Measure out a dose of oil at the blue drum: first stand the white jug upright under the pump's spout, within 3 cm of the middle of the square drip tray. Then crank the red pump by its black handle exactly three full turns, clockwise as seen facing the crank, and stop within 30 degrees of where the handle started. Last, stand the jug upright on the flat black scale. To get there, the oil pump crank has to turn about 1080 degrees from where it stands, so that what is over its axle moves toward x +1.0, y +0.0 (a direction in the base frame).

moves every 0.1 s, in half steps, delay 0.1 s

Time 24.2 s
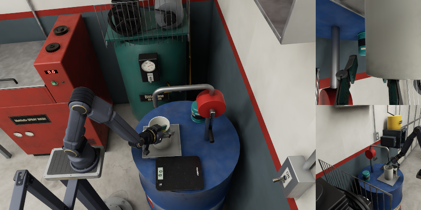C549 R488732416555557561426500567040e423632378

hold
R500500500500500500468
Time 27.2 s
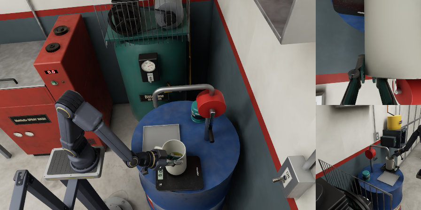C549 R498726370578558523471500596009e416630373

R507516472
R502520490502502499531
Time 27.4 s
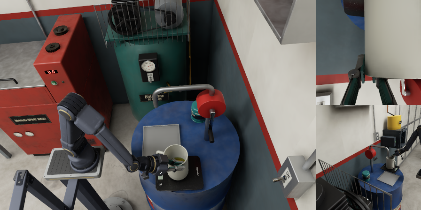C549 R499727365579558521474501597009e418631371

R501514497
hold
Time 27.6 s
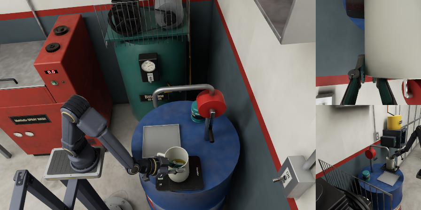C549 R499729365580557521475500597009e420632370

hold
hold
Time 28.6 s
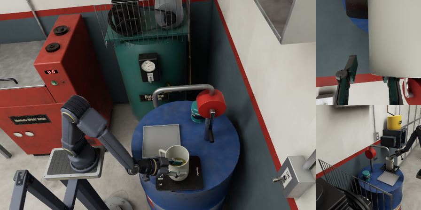C549 R500729364579557521475499597040e420632370

R489470501
R484450499
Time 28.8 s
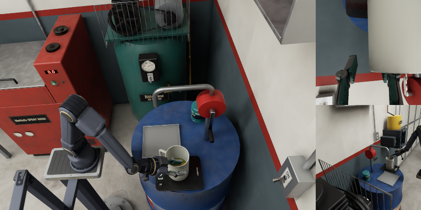C549 R499727364579557521475500597041e419632370

R474440497500500500530
R457442498
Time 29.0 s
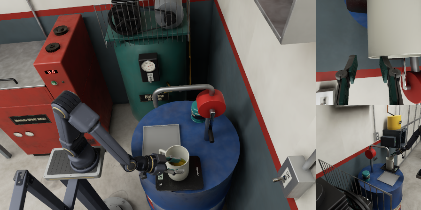C549 R497721364579557521475500597041e414629372

R444452498
R440464500
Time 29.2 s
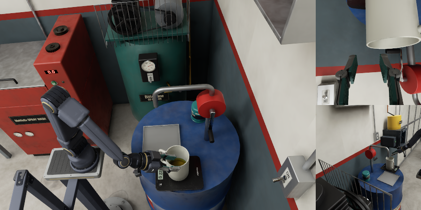C549 R491715364579557521475500597041e405626376

R445474502
R454480502500498500500
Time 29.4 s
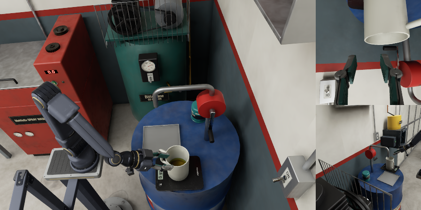C549 R484711364579557521475500597046e397625380

R462486500
R480492501
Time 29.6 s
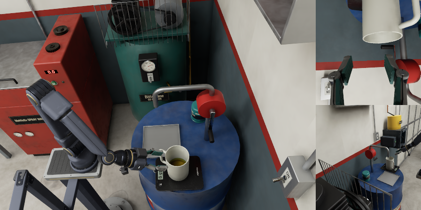C549 R481709364579557521475500597057e392624383

R496498500
R500500500
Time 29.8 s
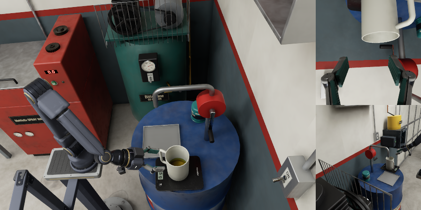C549 R478708364579557521474500597071e389624385

hold
hold
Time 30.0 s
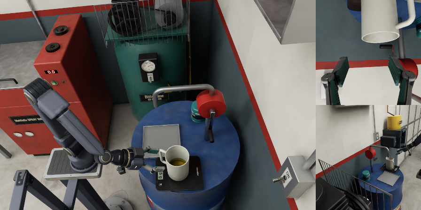C549 R478708364579557521474500597071e389624385

hold
hold
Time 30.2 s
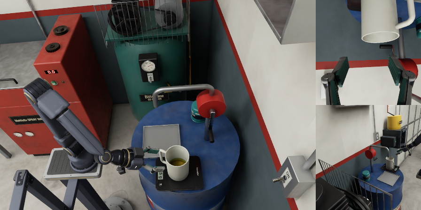C549 R478708364579557521474500597071e389624385

hold
hold
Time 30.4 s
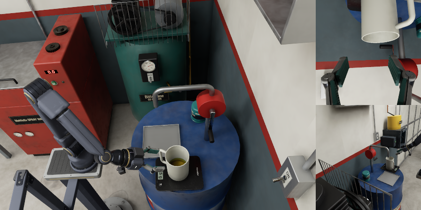C549 R478708364579557521474500597071e389624385

hold
hold
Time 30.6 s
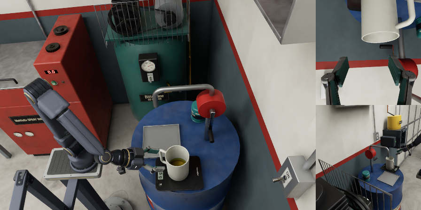C549 R478708364579557521474500597071e389624385

hold
hold
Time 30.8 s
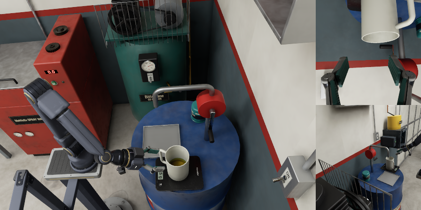C549 R478708364579557521474500597071e389624385

hold
hold
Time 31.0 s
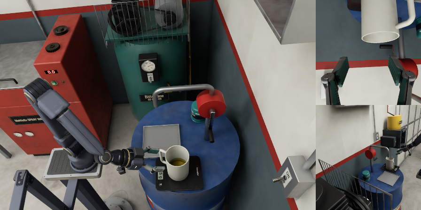C549 R478708364579557521474500597071e389624385

hold
hold
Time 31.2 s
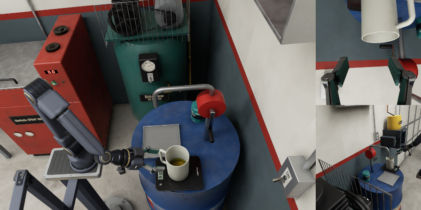C549 R478708364579557521474500597071e389624385

done
